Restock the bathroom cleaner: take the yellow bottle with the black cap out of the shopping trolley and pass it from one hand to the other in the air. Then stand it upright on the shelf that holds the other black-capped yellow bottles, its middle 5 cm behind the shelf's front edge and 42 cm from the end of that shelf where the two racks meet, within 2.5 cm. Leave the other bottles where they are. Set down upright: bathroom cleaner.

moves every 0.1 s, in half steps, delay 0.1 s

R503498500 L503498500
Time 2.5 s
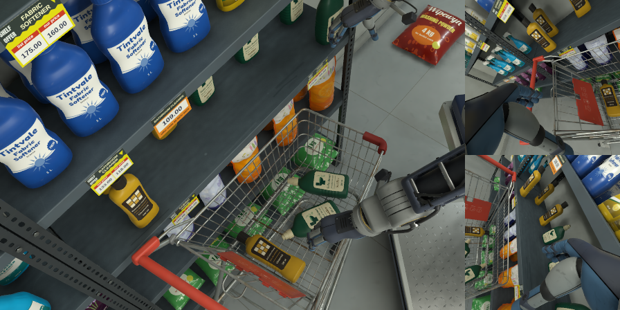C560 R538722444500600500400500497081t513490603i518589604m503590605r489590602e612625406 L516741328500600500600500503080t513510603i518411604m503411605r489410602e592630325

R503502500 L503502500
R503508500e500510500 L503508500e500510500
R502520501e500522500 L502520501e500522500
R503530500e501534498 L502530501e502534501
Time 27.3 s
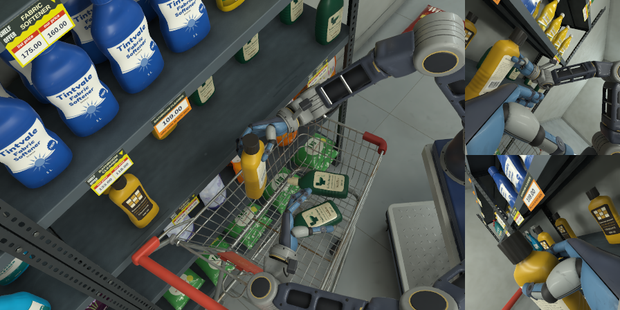C560 R471741381466502406406494534039t512513604i517564605m503565605r489565602e574693409 L509751347590502544544511411080t512511603i518414605m503410605r489410602e554736283

R439486510497524498500
R449488510497520498500
R457488507500516497500
R465492506500514497500
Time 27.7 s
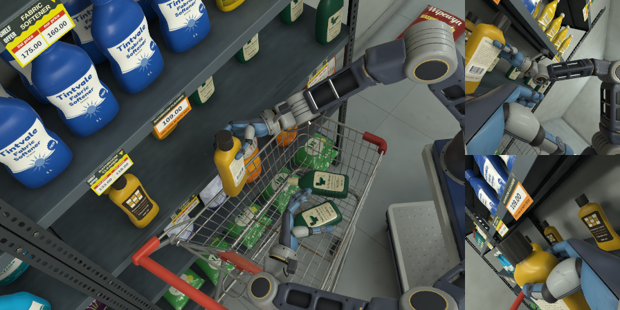C560 R457739383452501412412497548039t512514604i517564605m503565605r489565602e569695407 L509751347590502544544511411080t512511603i518414605m503410605r489410602e554736283

R476492504498510499500
R490494503
R499494502
hold
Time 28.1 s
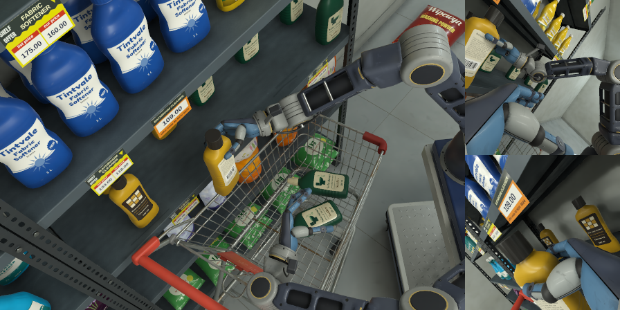C560 R453739383447502415415498553039t512514604i517564605m503565605r489565602e567697405 L509751347590502544544511411080t512511603i518414605m503410605r489410602e554736283

hold
R489498511
R473500527501500498500
R458502541
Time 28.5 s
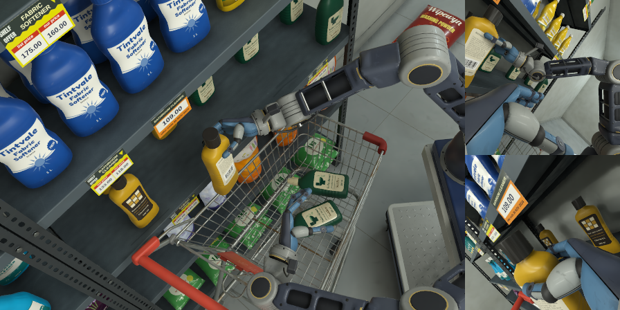C560 R451739385447502415415498553039t512514604i517564605m503565605r489565602e567697406 L509751347590502544544511411080t512511603i518414605m503410605r489410602e554736283

R449502549503500500500
R444504555504500498500
R444504555502500497500
R449504549501500498500
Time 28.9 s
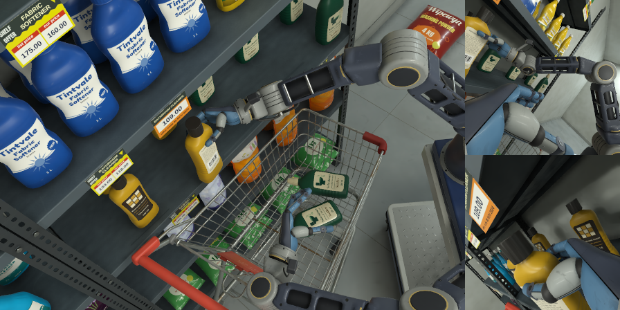C560 R439740396447505415415498553039t512514604i517564605m503565605r489565602e559704411 L509751347590502544544511411080t512511603i518414605m503410605r489410602e554736283

R456506539501500498500
R469510529501500498500
R482518519
R493518509
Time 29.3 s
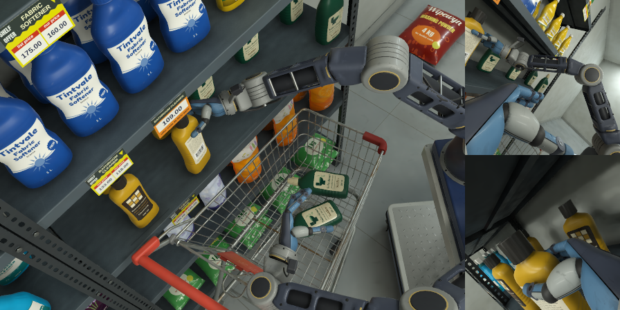C560 R430743403448506415415499552039t511514604i517564605m503565605r489565602e552713415 L509751347590502544544511411080t512511603i518414605m503410605r489410602e554736283

R498512503
R502504501
hold
hold
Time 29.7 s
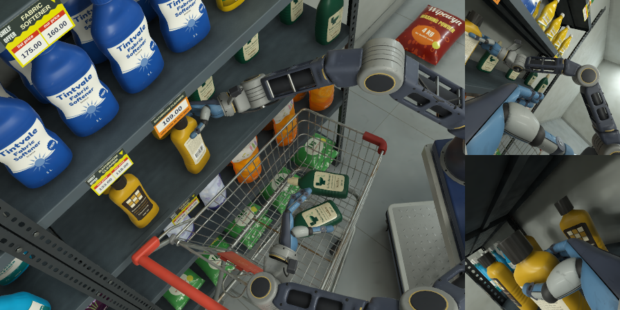C560 R429746404448506415415499552039t512514604i517564605m503565605r489565602e550715416 L509751347590502544544511411080t512511603i518414605m503410605r489410602e554736283

hold
R501500498t502514498i500492499m500496499r500499500
Rt499500500i500499500m500499500r500499500
Rt500498500i500502500m500502500r500502500
Rt500496500i500504500m500505500r500505500
Rt500490500i500511500m500511500r500511500
Rt501485500i500516500m500514500r500514500
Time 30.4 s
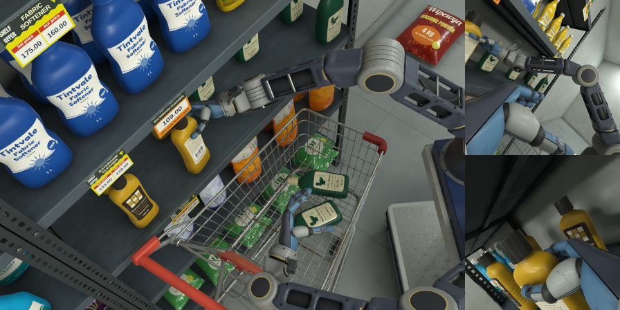C560 R429746404448506415415499552044t512511604i517567606m503567605r489567602e550715416 L509751347590502544544511411080t512511603i518414605m503410605r489410602e554736283

Rt501490500i500511500m500510500r501510500
Rm500504500
R508498509i500499500
R517496521t500501500
